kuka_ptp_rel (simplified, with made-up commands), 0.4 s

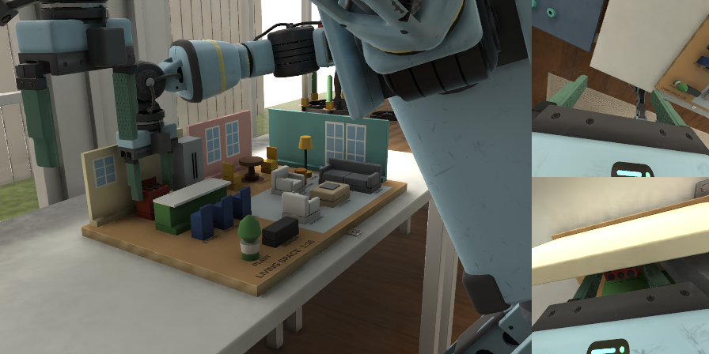R joints 108 2 -91 54 -96 84 65, 600 -6 71, 0 0 -100, -20 -98 0, 68. L joints 8 113 28 122 113 -86 40, 385 376 269, 0 1 -100, 0 -100 -1, 110. Torso joints 410. Base. Camera -3 797 393, 39 -87 -30, -91 -40 -3

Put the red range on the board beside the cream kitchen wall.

R: PTP_REL {A1 7.08, A2 4.11, A3 3.61, A4 7.54, A5 3.90, A6 7.45, A7 3.07}
